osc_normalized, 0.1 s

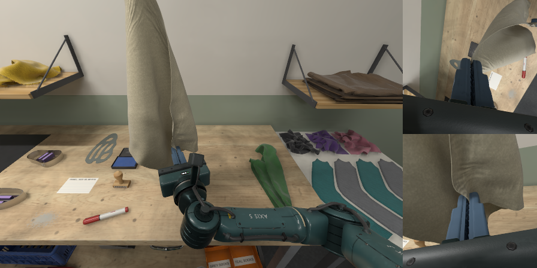R 467 70 905, 95 32 0, 32 -95 0, 2. L 503 116 1263, 49 2 -87, -87 1 -49, 2. Base. Head 0 34. Camera 118 0 1204, 83 0 -56, 0 -100 0

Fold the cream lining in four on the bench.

[0.007, -0.043, 0.018, 0.000, 0.001, 0.105, 1.00, -0.002, 0.018, -0.011, 0.002, 0.003, -0.001, 1.00, 0.000, 0.000, 0.000, 0.000, 0.000]
